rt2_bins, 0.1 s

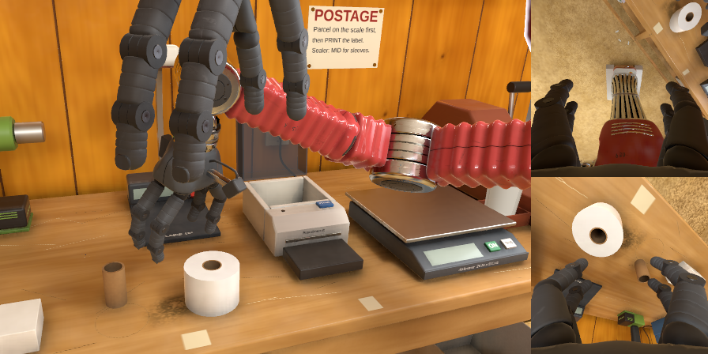R 644 -160 920, 25 -4 -97, 17 99 1, 88, tips 18 -52 147, 18 52 147, -18 52 147, -18 -52 147. L 429 70 1166, 0 0 -100, 0 -100 0, 126, tips 18 74 147, 18 -74 147, -18 -74 147, -18 74 147. Camera 282 330 1243, 39 -85 -36, -90 -43 3

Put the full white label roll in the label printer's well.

0 117 123 127 128 130 128 63 128 128 128 128 128 128 128 128 128 128 128 128 128 128 128 128 128 128 0 128 128 128 128 128 128 128 128 128 128 128 128
